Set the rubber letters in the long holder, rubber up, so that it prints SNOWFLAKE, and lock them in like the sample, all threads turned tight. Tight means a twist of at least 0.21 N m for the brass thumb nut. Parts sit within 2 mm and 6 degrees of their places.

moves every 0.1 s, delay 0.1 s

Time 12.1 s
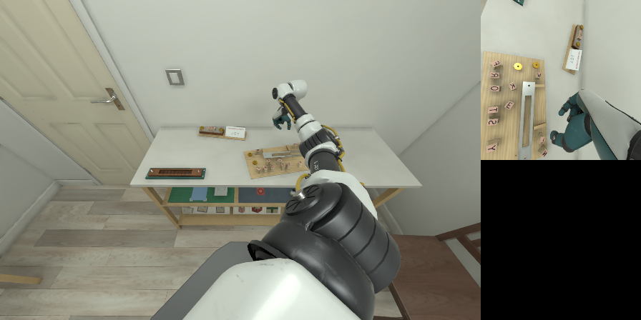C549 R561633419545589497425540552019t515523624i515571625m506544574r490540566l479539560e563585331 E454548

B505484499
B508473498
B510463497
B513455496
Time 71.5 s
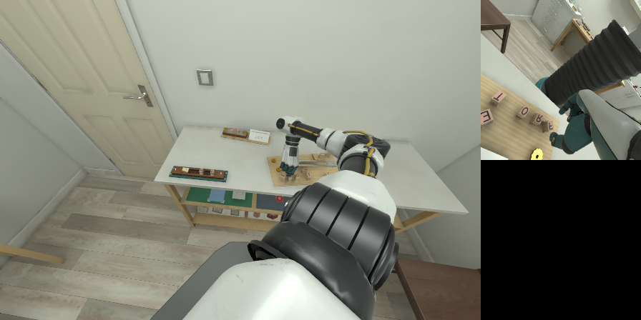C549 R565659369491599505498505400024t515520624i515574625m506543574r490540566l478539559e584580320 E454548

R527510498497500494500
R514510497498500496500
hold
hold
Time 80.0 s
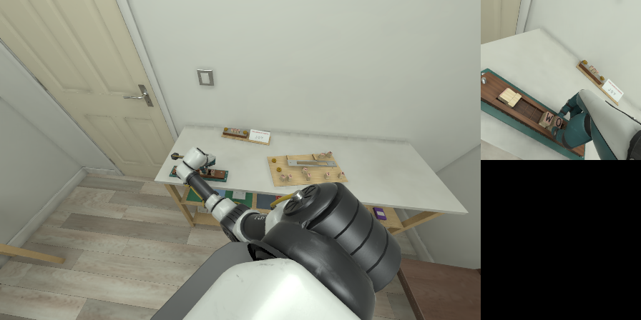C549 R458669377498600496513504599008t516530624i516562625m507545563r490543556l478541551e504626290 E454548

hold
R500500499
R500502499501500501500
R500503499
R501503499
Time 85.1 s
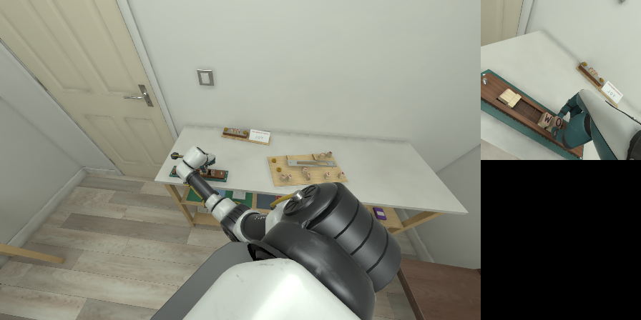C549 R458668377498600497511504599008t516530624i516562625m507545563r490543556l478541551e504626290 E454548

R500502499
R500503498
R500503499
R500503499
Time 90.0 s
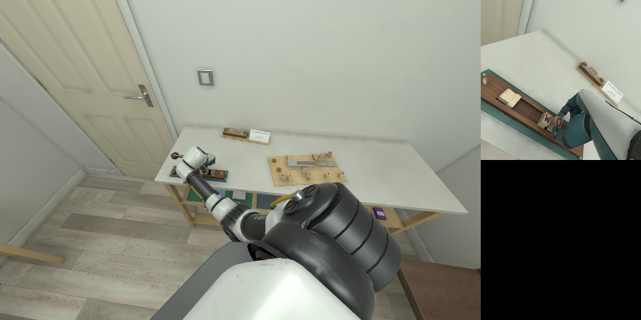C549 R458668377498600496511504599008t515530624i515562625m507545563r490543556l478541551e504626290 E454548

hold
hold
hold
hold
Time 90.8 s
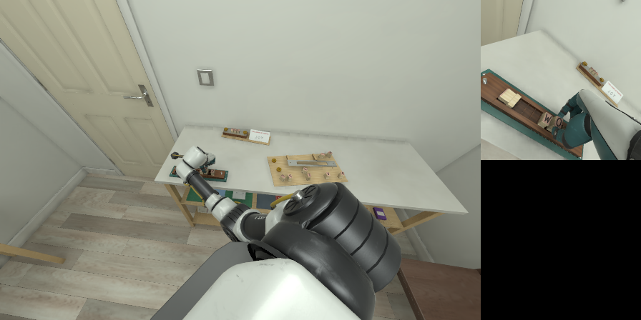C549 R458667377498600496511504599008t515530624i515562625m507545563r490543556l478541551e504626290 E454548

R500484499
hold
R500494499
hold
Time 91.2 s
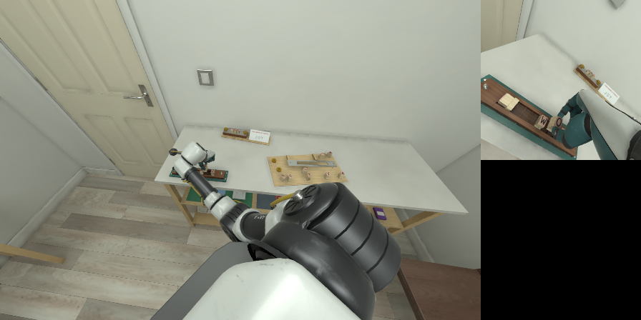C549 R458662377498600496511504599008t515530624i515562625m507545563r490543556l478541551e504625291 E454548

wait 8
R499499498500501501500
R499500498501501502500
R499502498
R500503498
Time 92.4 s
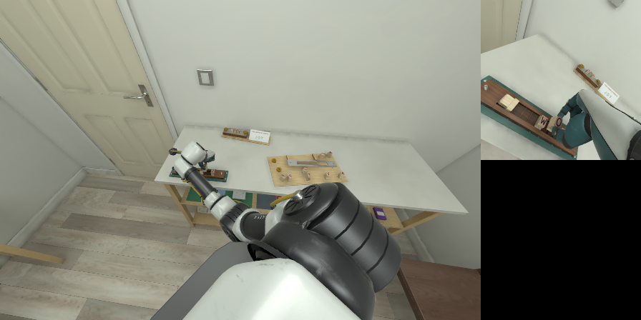C549 R458662377497600496512504599008t515530624i515562625m507545563r490543556l478541551e504626290 E454548

R500504498
R500505499
R500505499
R500504499
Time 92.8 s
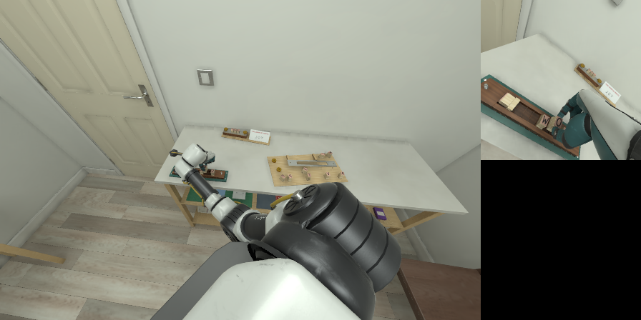C549 R458664377496600497512504599008t515530624i515562625m507545563r490543556l478541551e504626290 E454548

R500504498
R500504498
R500504498
R500504499
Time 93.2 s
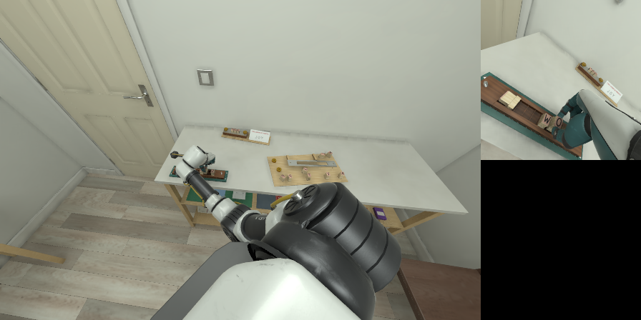C549 R458666377497600497512504599008t515530624i515562625m507545563r490543556l478541551e505626290 E454548

R500504499
R500504499
R500504499
R500505499
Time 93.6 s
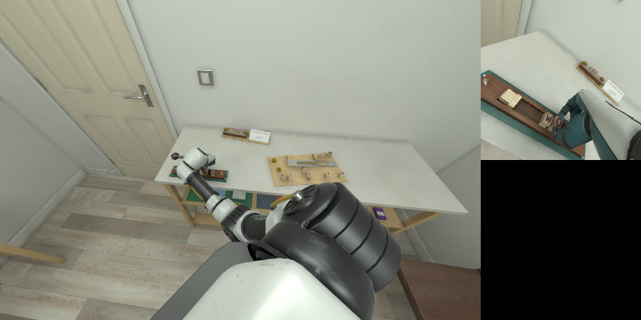C549 R458669377496600497512504599008t515530624i515562625m507545563r490543556l478541551e505626289 E454548

R500504499
R500504499
hold
R500498499
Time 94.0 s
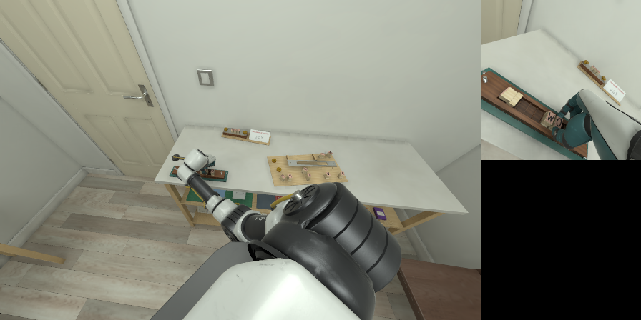C549 R458671377496600497512503599008t515530624i515562625m507545563r490543556l478541551e505626290 E454548

hold
hold
R500498499
hold
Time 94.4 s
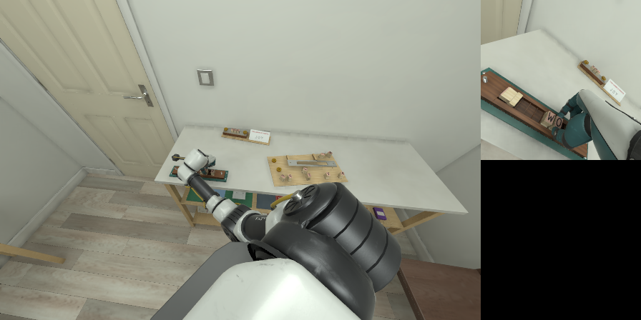C549 R458671377496600497512504599008t515530624i515562625m507545563r490543556l478541551e505626289 E454548

hold
R500499499
R500501499500499500500
R500502499
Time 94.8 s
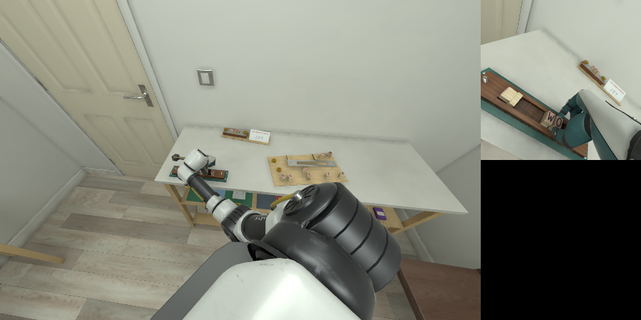C549 R458671377496600497512504599008t515530624i515562625m507545563r490543556l478541551e505626289 E454548

hold
R500498499
hold
hold
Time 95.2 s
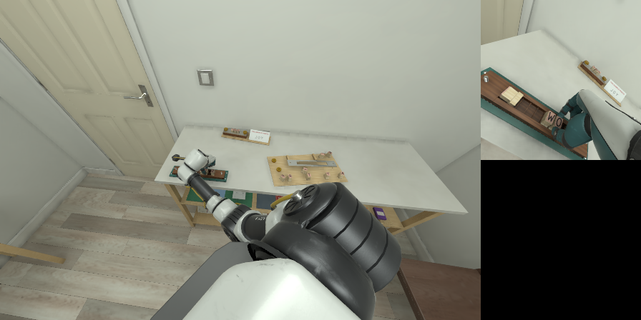C549 R458671377496600497511504599008t515530624i515562625m507545563r490543556l478541551e505626290 E454548

hold
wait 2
R501498499t501506499i501495499
Rt500501500i500499500
R501497499t500498500i500502500
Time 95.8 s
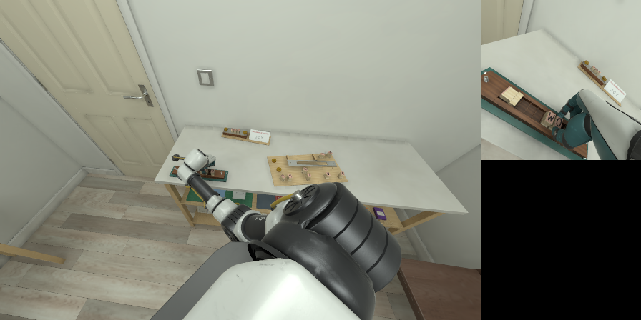C549 R458671377496600497511504599008t515530624i515563625m507545563r490543556l478541551e505626290 E454548

R500495499t500496500i500504500
R500483499t500491500i500510500m500500502r500499502l500499501
R504471500500502500500t500491500i500510500m500499505r500498503
R525465503500510500500t500494500i500506500m500500506r500497504l501498505
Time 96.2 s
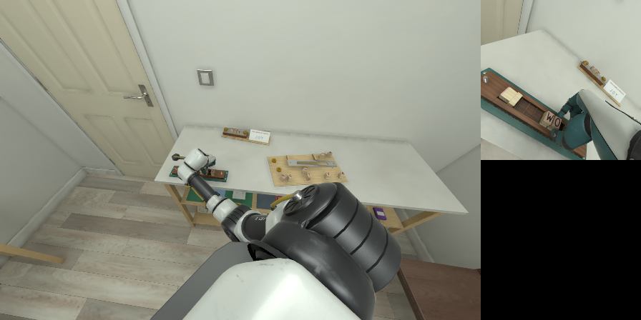C549 R458669377497600497511504599016t515525624i515568625m507545563r490543557l478541551e505626289 E454548

R549470505500518499500t500498500m500500506r500499506l501499504
R567478507501524499500m499500506r500500504
R571485507500527499500r500500504l500500502
R574490507500529499500m500499503
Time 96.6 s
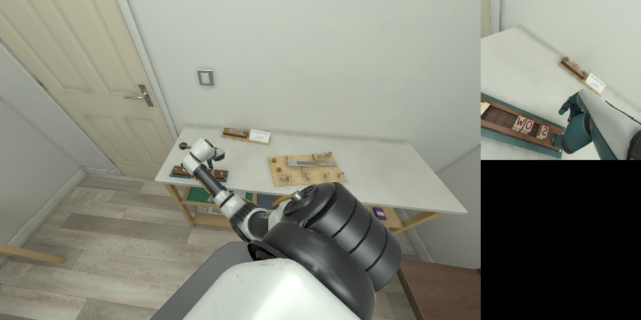C549 R473658379496600498530503595024t515519624i515574625m506544571r490541563l479539556e513628293 E454548

R572492506500528499500r500500502l500500502
R573494504500529499500m500500501
R573495503500529499500r500500501l500500502
R575496502500530499500
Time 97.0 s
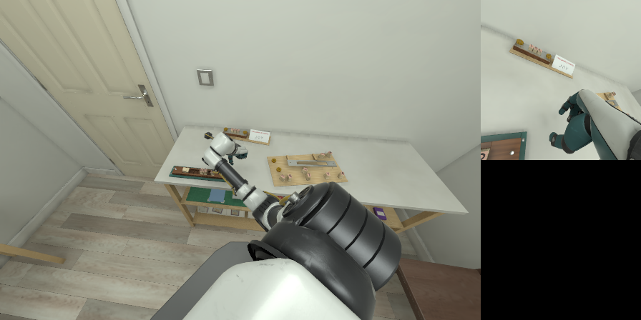C549 R501655382496600500564503577024t515519624i515574625m506543574r490541565l478539558e532627299 E454548

R574497502499530499500
R574498501499531498500
R573498500499532498500l501500500
R573499498500532499500
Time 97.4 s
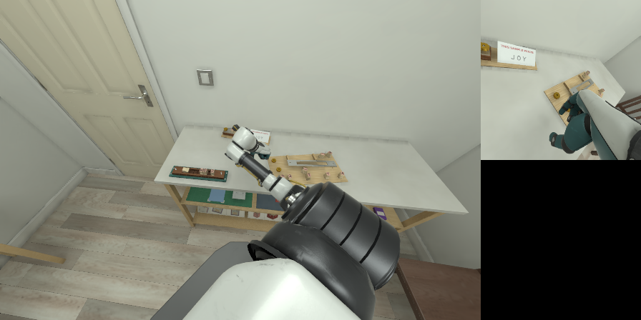C549 R530654384497600501589502546024t515519624i515574625m506543574r490540566l478539559e554620306 E454548

R573500497500533499500
R572502495499533499500
R572504494499533499500
R570506493499533499500
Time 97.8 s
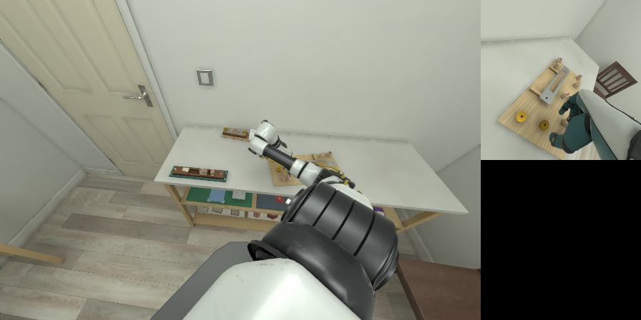C549 R558656383499600501600501504024t515519624i515574625m506543574r490540566l479539559e575604311 E454548

R566509492499532500500
R554511491499527500500
R543513492499521500500
R527513494500514500500
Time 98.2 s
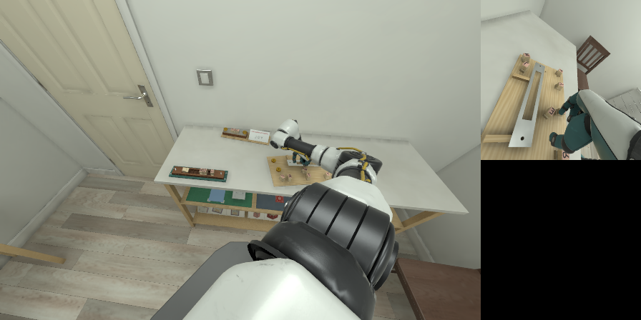C549 R584660381500600500593500463024t515519624i515574625m506543574r490540566l479539559e584589315 E454548

R513511496500508500500
R504506497
hold
hold
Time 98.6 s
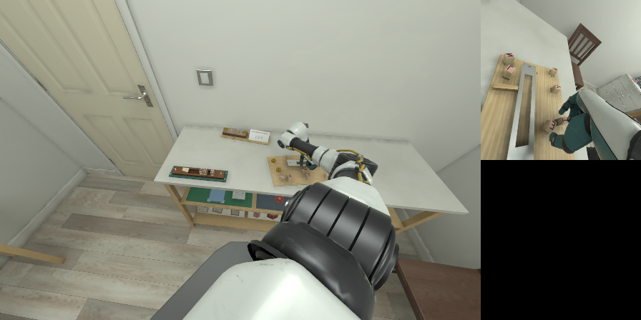C549 R591665380499600500587501450024t515519624i515574625m506543574r490540566l479539559e582592315 E454548

hold
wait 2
R498497499
hold
hold
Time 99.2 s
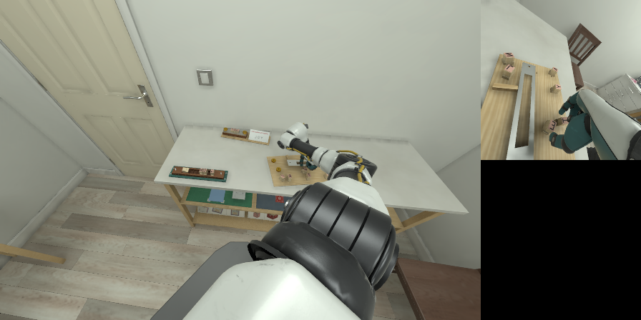C549 R591665380500600500587500451024t515519624i515574625m506543574r490540566l479539559e582593315 E454548

hold
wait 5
R499502499500499499500t500505500i500496500
R499507500
R499512499t500505500i500495500
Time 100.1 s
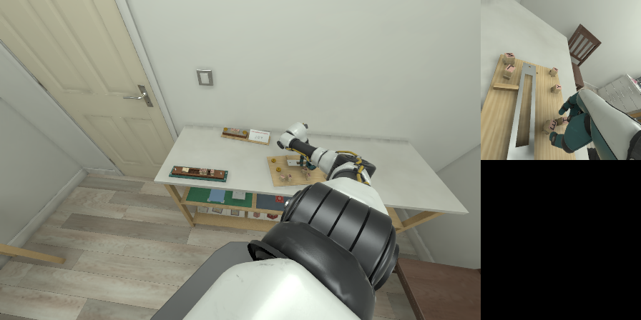C549 R591665380500600500587500451021t515522624i516572625m506543574r490540566l479539559e581593315 E454548

R500512499t500504500i500495500
R499510498t500504500
R499506498t500504500i500495500
R499502498t500504500i500495500
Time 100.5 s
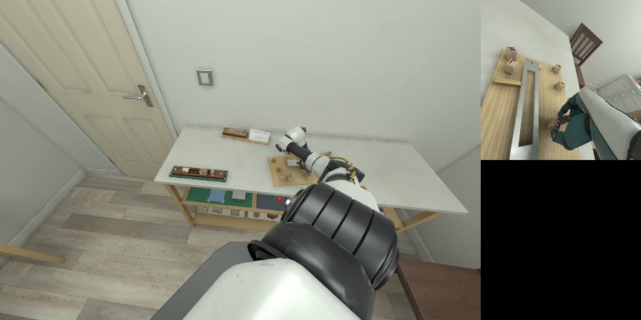C549 R591670380500600500587500451013t515527624i516567625m506543574r490540566l479539559e577599314 E454548

Rt500504500i500495500
Rt500502500i500495500
Rt500503499i500496499
Rt500508498i500493498m500500498r500500498l500500498
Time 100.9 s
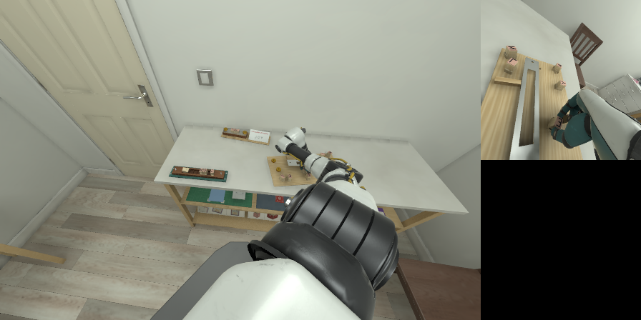C549 R591671380500600500587500451009t515529625i516563626m506544574r490540566l479539559e576600314 E454548

R499496499t501513496i502490496m500500497r500500497
R499483499m500500497l501500497
R497469500500498500500t501513497i502488497m500500497r500500497
R481463507500493500500i501488497m500500497r500500497l501500498
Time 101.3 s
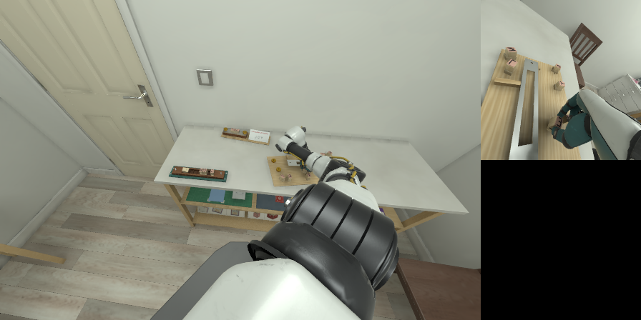C549 R591668380501600500587500451007t515530624i516562625m506544571r490540563l479539557e577599314 E454548

R463469514500487500500m500500497r500500497l500500498
R447479519500482500500
R439487521500479500500m500500497r500500497l500500498
R435493521500477500500
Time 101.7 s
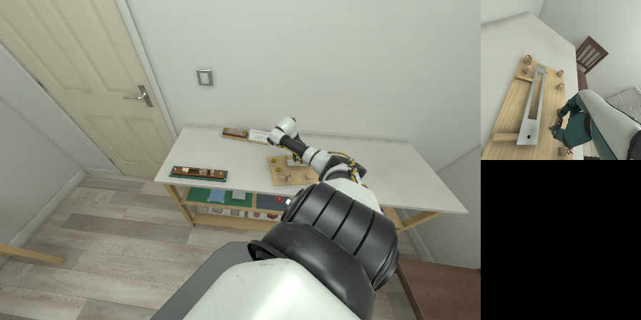C549 R577658386500600500595500468007t515530625i515562626m506544568r491540560l479539554e577596316 E454548

R434495519500477500500m500500497r500501497l500501498
R433496517500476500500
R433496515500477500500m500501497r499501499l500501499
R433497512500476500500
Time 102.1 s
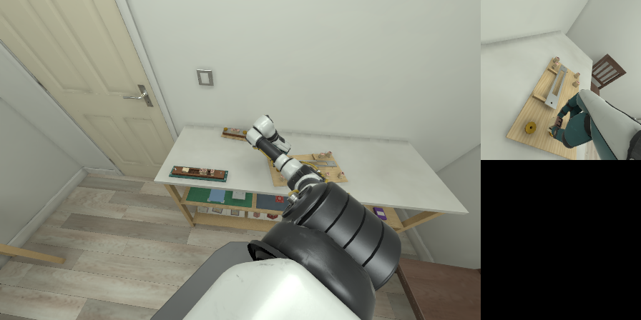C549 R552656393500600500600500498007t515530625i515562626m506544565r491541557l479540552e557610317 E454548

R433497510501477500500r499501499l500501499
R433498507501477500500
R433498505501477500500
R433498503500476500500r500502499
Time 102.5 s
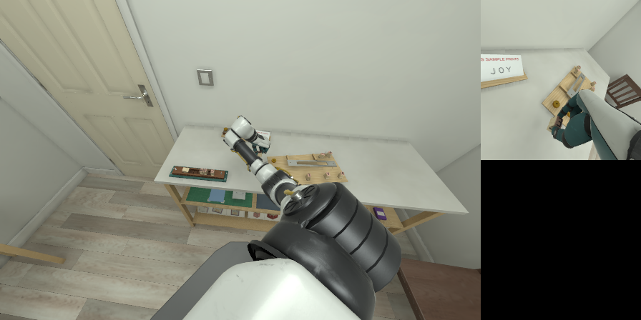C549 R526656397500600499596500529008t515530625i515562626m506545563r490542556l478541551e537616316 E454548

R434498501500477500500
R433498498501477500500
R433499496501477500500
R433499493501477500500
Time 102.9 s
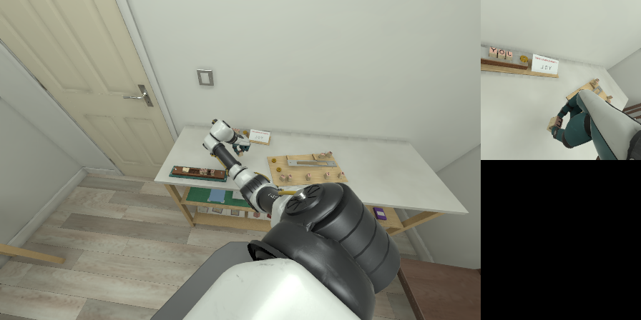C549 R501655397501600500582500557008t515530625i515562626m506545563r490543556l478542551e519618312 E454548

R433500492500477501500
R434500489500478501500
R435500487500478501500
R435500485501478500500
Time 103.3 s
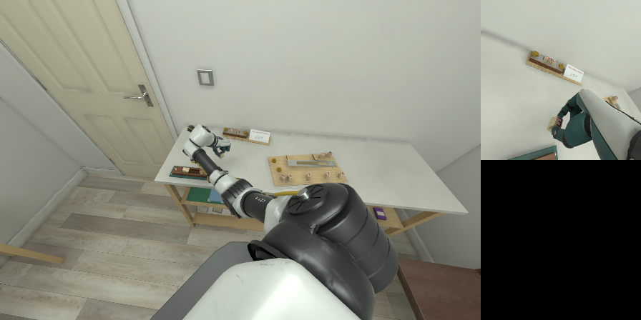C549 R475656394501600499561500579008t515530625i515562626m506545563r490543556l478542551e504617307 E454548

R436501484501479500500
R435502481500479501500
R437503480500479501500
R439504478500479501500
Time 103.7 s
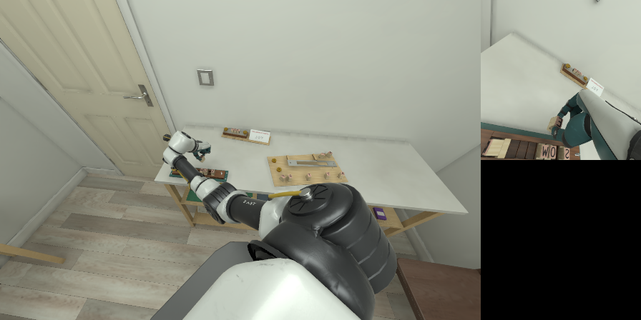C549 R447658387501600500533500595008t515530625i515562626m506545563r490543556l478542551e489612300 E454548

R442506479500481501500
R455512482500485501500
R471517488500490500500
R487519494
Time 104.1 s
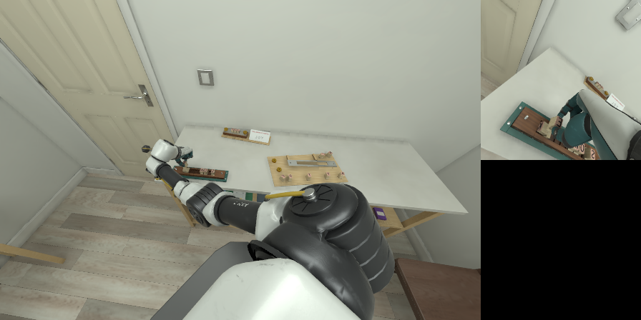C549 R430661381501600499513500599008t515530625i515562626m506545563r490543556l478542551e482608297 E454548

R496516497
R500509498501500501500
R502505498
hold
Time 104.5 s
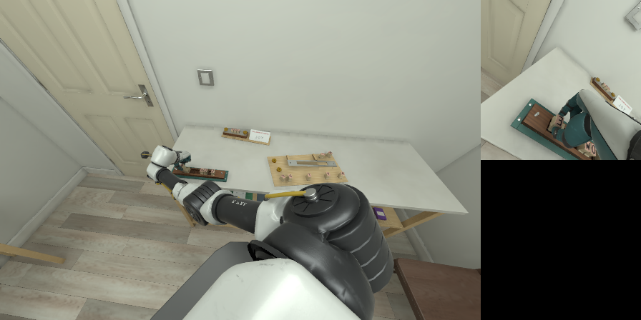C549 R428667380501600500510500599008t515531625i515562626m506545563r490543556l478542551e480606298 E454548

hold
hold
hold
hold
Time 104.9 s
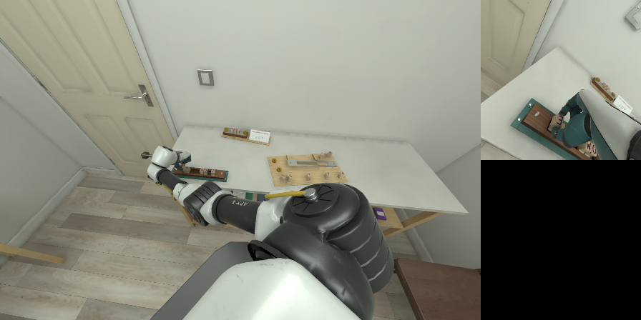C549 R428667380500600500510500599007t515531624i515562626m506545563r490543556l478542551e480606298 E454548

hold
hold
hold
hold
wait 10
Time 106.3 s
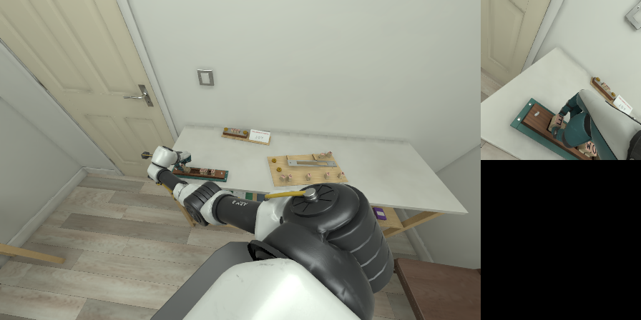C549 R428667380500600500511500599008t515530625i515562626m506545563r490543556l478542551e480607298 E454548

R501499499500500501500
R503499499501500505500
R505499499502500510500
R506500499502500512500
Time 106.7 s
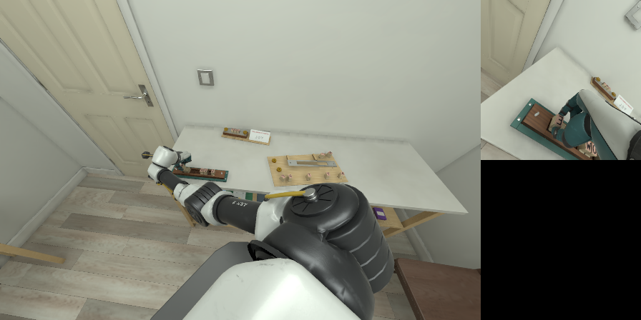C549 R428667380498600501511500599008t515530625i515562626m506545563r490543556l478542551e481608297 E454548

R506500499502500511500t500512497i502488496
R504503500
R502505500
R499498499
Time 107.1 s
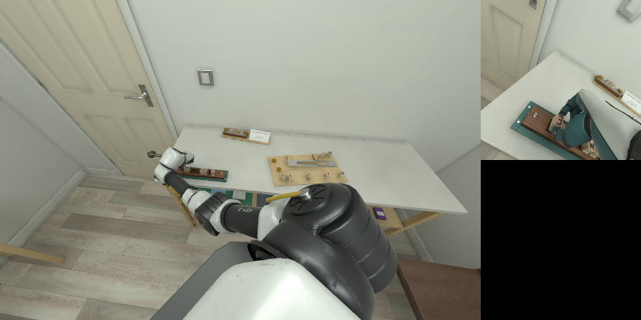C549 R429667381485599503511499599008t515530625i516562625m506545563r490543556l478542551e487615294 E454548

R500498499
hold
hold
hold
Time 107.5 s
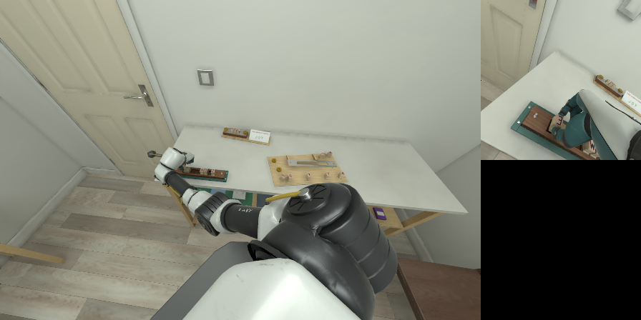C549 R429667380485599503511499599008t515530625i516562625m506545563r490543556l478542551e487615294 E454548

hold
R501499499
R501501499500500501500
R501503499
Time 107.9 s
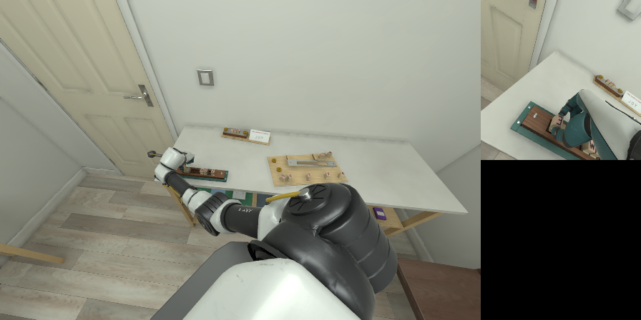C549 R429667380485599503511499599008t515530625i516562625m506545563r490543556l478542551e487615294 E454548

R501505499
R500498499
R501498499
hold
